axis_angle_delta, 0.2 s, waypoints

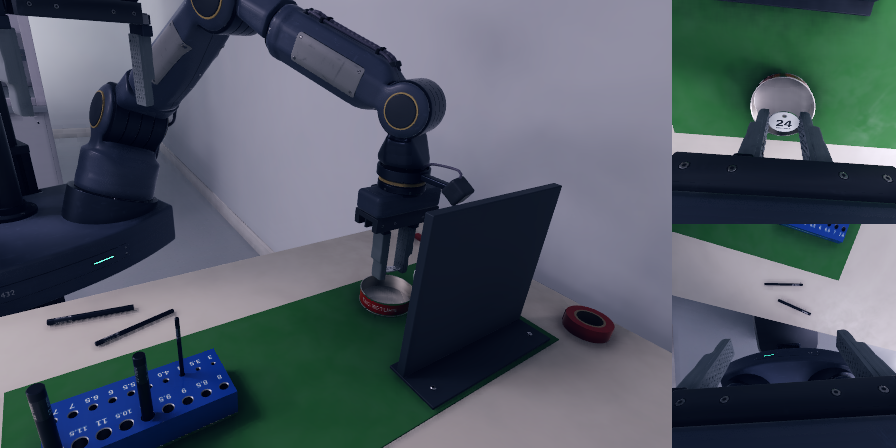R 378 -8 1133, 0 0 -100, 0 -100 0, 110. L 619 257 914, 1 0 -100, -34 -94 0, 31. Camera 840 -217 1211, -51 75 -42, 81 59 7

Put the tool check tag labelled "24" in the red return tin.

right position: 0.0 0.0 0.0; rotation: 0.70 -0.72 0.02 0.1
left position: 0.0 0.1 -0.1; rotation: 0.01 0.99 0.12 0.3; gripper: 0.0
